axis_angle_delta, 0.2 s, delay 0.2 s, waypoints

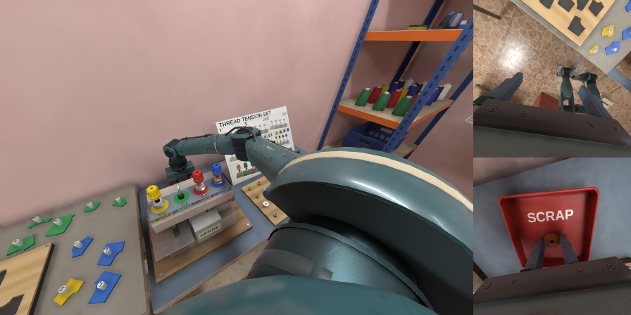R 577 -303 798, -1 1 -100, -34 -94 0, 31. L 323 329 1112, 0 0 -100, 0 -100 0, 110. Base. Head -51 37. Camera 84 -68 1339, 50 -62 -60, -78 -63 0

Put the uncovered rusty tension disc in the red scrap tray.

right position: 0.0 0.0 -0.3; rotation: 0.18 0.18 0.97 0.4; gripper: 2.6
left position: 0.0 0.0 0.0
base: 0.0 0.1 0.0
head: 0.1 0.0
